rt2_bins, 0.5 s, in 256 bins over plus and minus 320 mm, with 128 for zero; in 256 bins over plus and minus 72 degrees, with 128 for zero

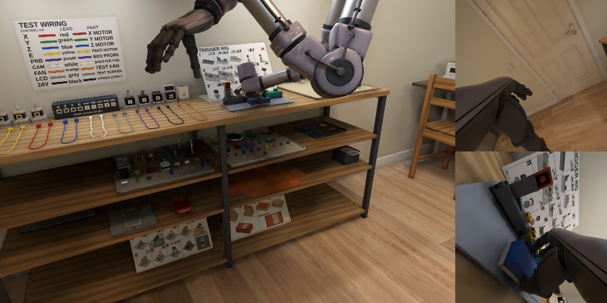R 366 -446 888, -46 -37 -81, 42 -89 18, 25, tips 15 19 124, 23 73 125, 5 45 63, -12 43 56, -28 40 50. L 472 334 1141, 12 23 -97, -62 -74 -25, 96, tips 15 12 123, 26 -105 124, 5 -106 125, -16 -106 122, -40 -102 103. Base. Camera 217 993 1236, 20 -90 -39, -98 -20 -5

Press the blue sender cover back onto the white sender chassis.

0 128 128 128 128 128 128 177 126 113 133 129 143 133 128 128 128 128 128 128 128 128 128 128 128 128 128 128 128 0 128 128 128 128 128 128 128 128 128 128 128 128 128 128 128 128 128 128
